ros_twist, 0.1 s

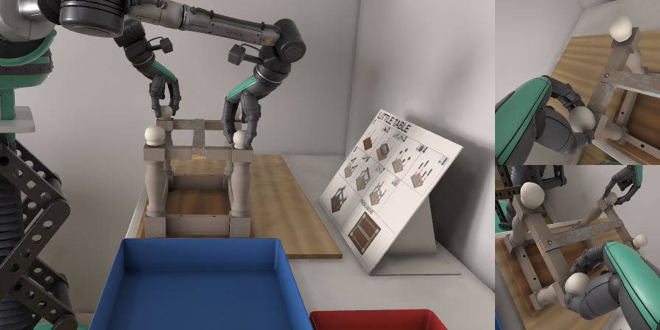R 435 -437 245, -1 -2 -100, -23 97 -2, 30, tips 16 26 124, 24 68 125, 6 73 126, -10 40 62, -21 39 57. L 376 -99 245, 0 -1 -100, -85 -52 0, 32, tips 19 -22 124, 23 -70 125, 6 -69 125, -10 -40 61, -21 -39 55. Base. Camera 25 -1292 459, 43 86 -27, 90 -44 4

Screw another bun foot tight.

right_twist: {linear: {x: 0.004, y: 0.006, z: -0.001}, angular: {x: 0.04, y: -0.02, z: -1.87}}
right_gripper: {position: 0.015}
right_thumb: {thumb_x: 0.000, thumb_y: 0.000, thumb_z: 0.000}
right_index: {index_x: 0.000, index_y: 0.000, index_z: 0.000}
right_middle: {middle_x: 0.000, middle_y: 0.000, middle_z: 0.000}
right_ring: {ring_x: 0.001, ring_y: 0.000, ring_z: -0.014}
right_little: {little_x: 0.000, little_y: 0.000, little_z: 0.000}
left_twist: {linear: {x: 0.004, y: -0.001, z: 0.000}, angular: {x: -0.03, y: -0.02, z: -1.78}}
left_gripper: {position: 0.018}
left_thumb: {thumb_x: 0.000, thumb_y: 0.000, thumb_z: 0.000}
left_index: {index_x: 0.000, index_y: 0.000, index_z: 0.000}
left_middle: {middle_x: 0.000, middle_y: 0.000, middle_z: 0.000}
left_ring: {ring_x: 0.000, ring_y: 0.001, ring_z: -0.018}
left_little: {little_x: 0.000, little_y: 0.000, little_z: 0.000}
cmd_vel: {linear: {x: 0.000, y: 0.000}, angular: {z: 0.00}}
